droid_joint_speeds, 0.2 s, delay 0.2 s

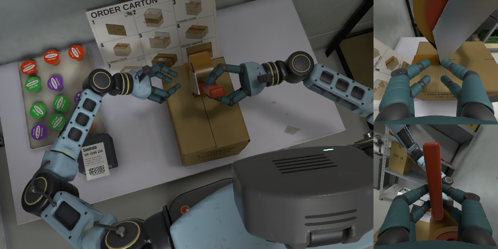R joints 6 52 -31 123 133 -42 -19, 370 -29 433, 9 100 0, 90 -8 42, 15, tips 18 -16 130, 19 15 130, -19 18 130, -19 -13 130. L joints 44 41 -63 84 118 -58 8, 472 45 284, -8 -87 -49, -100 9 0, 20, tips 19 18 131, 19 -18 131, -19 -18 131, -19 18 131. Torso joints 868. Base. Camera 96 128 1250, 24 -8 -97, -33 -94 0

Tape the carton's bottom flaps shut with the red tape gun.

[-0.08, 0.06, 0.03, 0.11, 0.00, 0.05, -0.02, 1.00, 0.000, 0.000, 0.000, 0.000, 0.000, 0.000, 0.000, 0.000, 0.000, 0.000, 0.000, 0.000, -0.03, 0.09, 0.00, 0.15, -0.02, 0.06, 0.04, 0.82, 0.000, 0.000, 0.000, 0.000, 0.000, 0.000, 0.000, 0.000, 0.000, 0.000, 0.000, 0.000, 0.000, -0.071, 0.007, 0.00]
